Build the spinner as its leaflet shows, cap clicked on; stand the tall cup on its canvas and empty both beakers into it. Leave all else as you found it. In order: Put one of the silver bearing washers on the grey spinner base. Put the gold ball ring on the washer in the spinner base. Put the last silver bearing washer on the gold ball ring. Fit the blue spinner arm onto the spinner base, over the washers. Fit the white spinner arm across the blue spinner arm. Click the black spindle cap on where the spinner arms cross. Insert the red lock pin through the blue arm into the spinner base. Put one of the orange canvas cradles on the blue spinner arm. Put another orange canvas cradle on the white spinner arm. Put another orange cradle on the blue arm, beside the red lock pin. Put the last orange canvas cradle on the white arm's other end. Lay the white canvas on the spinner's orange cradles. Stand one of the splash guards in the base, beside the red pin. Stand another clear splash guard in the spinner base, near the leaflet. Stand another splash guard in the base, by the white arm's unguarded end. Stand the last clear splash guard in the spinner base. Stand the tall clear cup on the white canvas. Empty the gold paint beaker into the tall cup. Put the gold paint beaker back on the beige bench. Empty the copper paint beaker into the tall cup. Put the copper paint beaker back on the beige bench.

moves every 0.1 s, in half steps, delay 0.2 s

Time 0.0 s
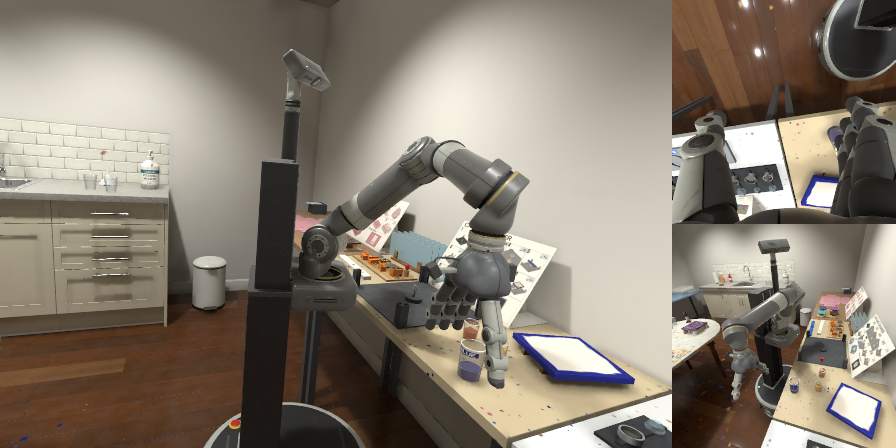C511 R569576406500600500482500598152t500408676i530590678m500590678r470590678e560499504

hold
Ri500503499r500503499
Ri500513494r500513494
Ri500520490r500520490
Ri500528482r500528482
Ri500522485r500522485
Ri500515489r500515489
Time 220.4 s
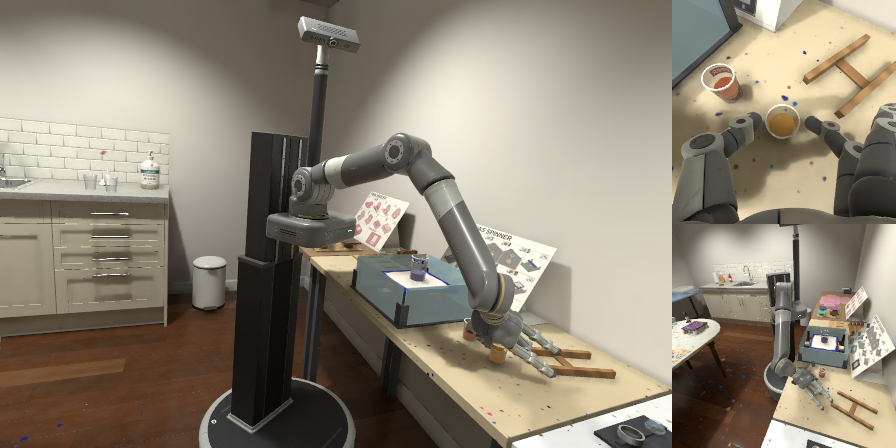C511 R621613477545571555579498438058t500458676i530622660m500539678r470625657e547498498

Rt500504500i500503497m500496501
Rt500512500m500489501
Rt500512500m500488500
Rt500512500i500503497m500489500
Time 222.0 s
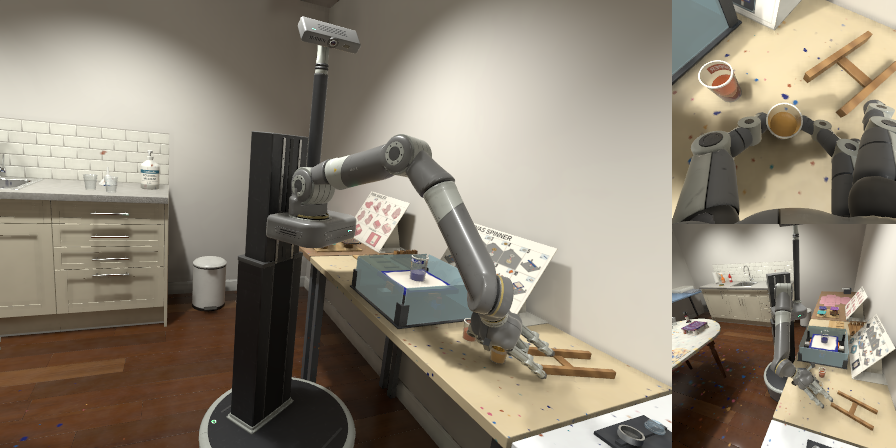C511 R621613477545571555579498438035t500469675i530608670m500528678r470604672e547498498

R497446501
R499430502
R498416506i500498501r500497501
R491410518e485436533
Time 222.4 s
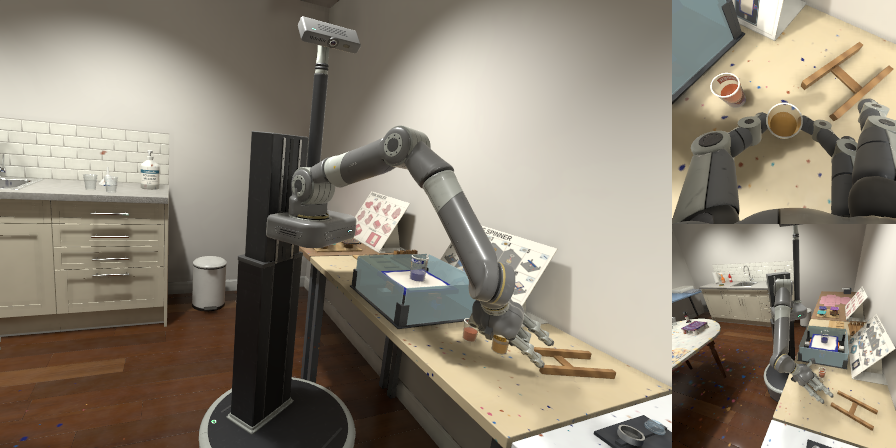C511 R621602477545571554579497438035t500469675i530603673m500528678r470596676e545490501

R477424542502496501500e484430541
R464446568502492501500i500498501
R457464580500490500500
R455474585500490500500
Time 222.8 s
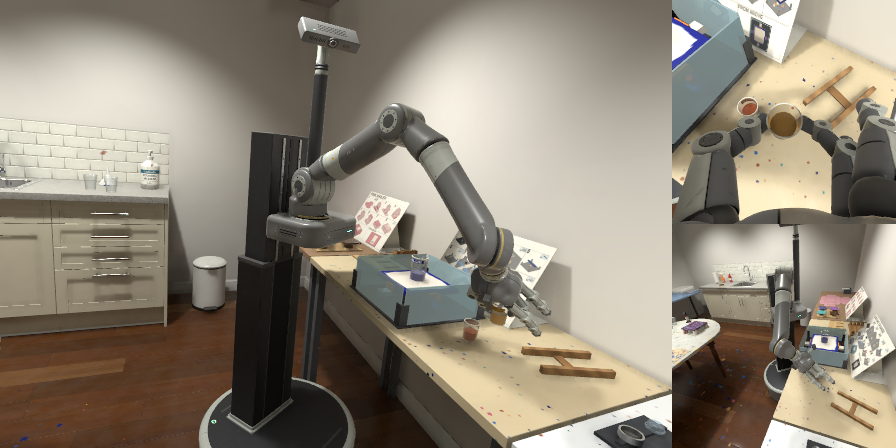C511 R616586486544571555580497440035t500469675i530601674m500528678r470594676e541474509

R454476589499490502500
R454478589499490504500
R454478589495490507500
R454476589493490508500
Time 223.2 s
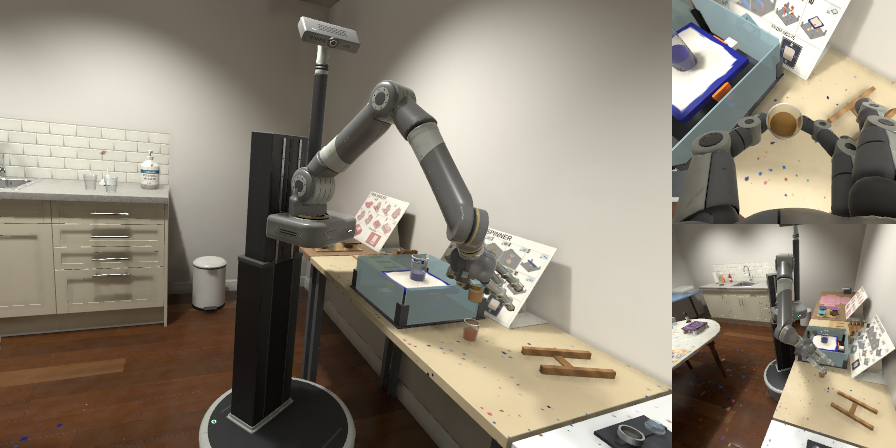C511 R606580504540572557583497445035t500469675i530600674m500528678r470594676e534461519

R455476592488490508500
R455476592486490509500
R455476590486488509500
R454476589485488511500
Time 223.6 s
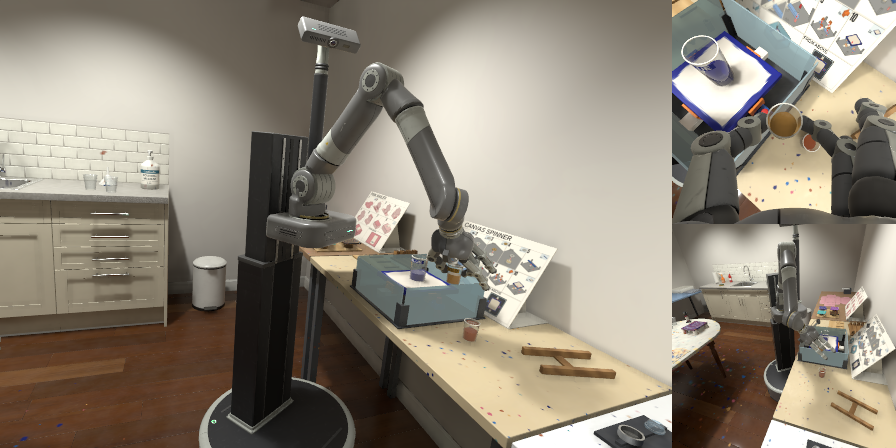C511 R594575526532580551587497451035t500469675i530600674m500528678r470594676e526448534

R454476589483490510500
R456476588484492509500
R460480579486492507500
R467482566489492506500
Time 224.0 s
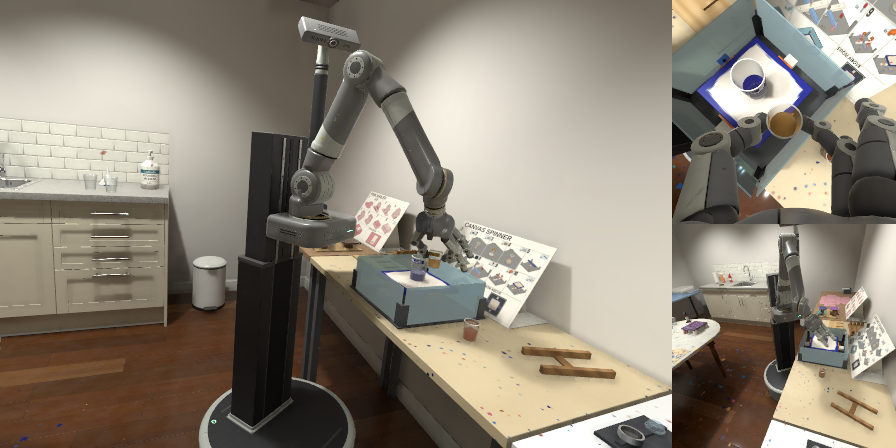C511 R585570543524587544590497457035t500469675i530600674m500528678r470594676e512438550

R476486549491494505500
R482490534494496504500
R491496516
R499500504499498502500
